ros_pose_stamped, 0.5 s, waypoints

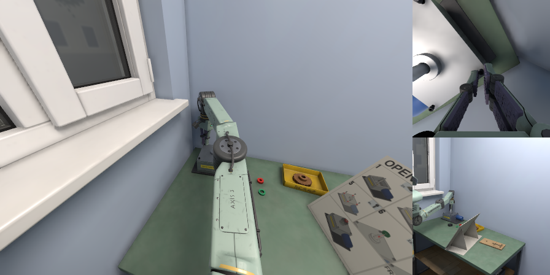R 891 233 102, 1 3 -100, 54 84 3, 9. Base. Camera 242 27 537, 82 26 -51, 30 -95 0
pose: {position: {x: 0.8907, y: 0.2331, z: 0.1024}, orientation: {x: 0.284, y: 0.959, z: 0.014, w: 0.001}}
gripper: {position: 0.0091}
base: {forward: 0.0000, left: 0.0000, turn_left: 0.000}

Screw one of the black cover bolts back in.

pose: {position: {x: 0.8848, y: 0.2300, z: 0.1022}, orientation: {x: 0.731, y: 0.682, z: 0.015, w: -0.007}}
gripper: {position: 0.0073}
base: {forward: -0.0001, left: 0.0000, turn_left: 0.000}
